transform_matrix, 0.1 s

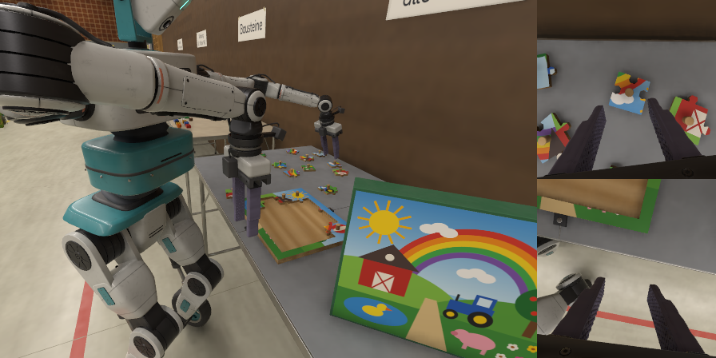R 412 -90 128, 0 0 -100, 79 -62 0, 58. L 469 718 66, 18 29 -94, 85 -53 0, 58. Base. Camera 639 -542 458, -33 85 -40, 92 38 4
right matrix: 0.617 0.787 0.003 0.412 0.787 -0.617 0.003 -0.090 0.005 0.000 -1.000 0.128; gripper: 0.058
left matrix: 0.500 0.847 0.181 0.469 0.796 -0.532 0.290 0.718 0.341 -0.001 -0.940 0.066; gripper: 0.058
base: 0.000 0.000 0.000

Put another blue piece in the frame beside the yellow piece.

left matrix: 0.498 0.848 0.180 0.472 0.796 -0.530 0.291 0.721 0.343 -0.001 -0.939 0.063
